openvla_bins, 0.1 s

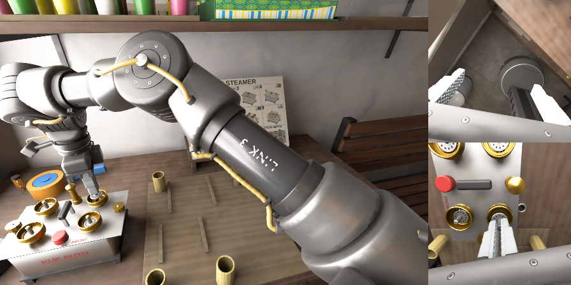R -312 117 511, 0 85 53, -44 -47 76, 7. L -502 251 88, 0 85 52, 76 -34 55, 110. Base. Head -34 32. Camera 542, 0 -85 -52

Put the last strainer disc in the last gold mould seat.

128 132 130 128 128 128 0 128 128 128 128 128 128 255 128 128 128 128 128
